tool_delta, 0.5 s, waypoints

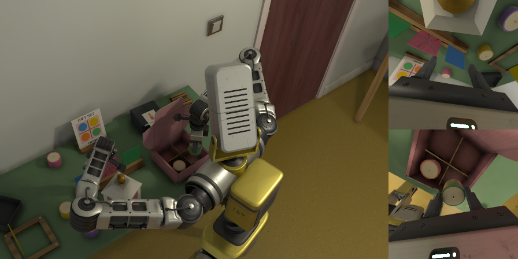R 111 1468 1152, 0 100 0, 9 0 100, 53. L -266 1428 977, -26 95 18, -57 0 -82, 76. Base. Camera 1592, 6 76 64, 100 -7 0

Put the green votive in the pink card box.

R500501503500500499495 L491635567500497502500 B500500500
